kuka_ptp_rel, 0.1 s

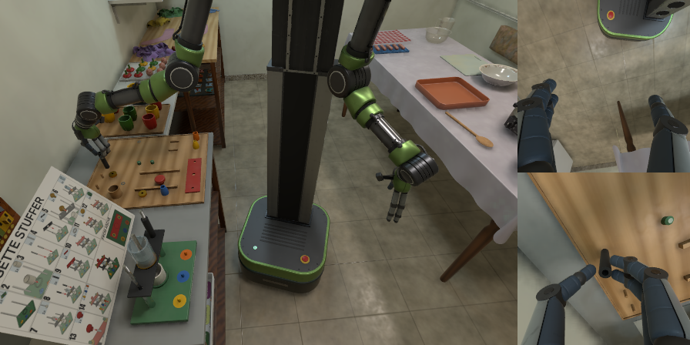R joints 68 16 64 -21 -44 -147, 253 -729 85, 0 0 -100, 2 100 0, 20, tips 0 -20 145, 12 17 147, -12 18 147. L joints 47 -18 90 -28 -100 -45, 170 389 25, 0 0 -100, -100 0 0, 126, tips 0 75 145, 12 -74 147, -12 -74 147. Torso joints 816. Base. Camera 906 117 809, -68 -20 -70, -26 96 -2

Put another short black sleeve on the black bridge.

R: GRIP(12.4)
R: SET_thumb({thumb_x 0.0, thumb_y 2.3, thumb_z 0.0})
R: SET_index({index_x 0.0, index_y -1.6, index_z 0.0})
R: SET_middle({middle_x 0.0, middle_y -2.6, middle_z 0.1})
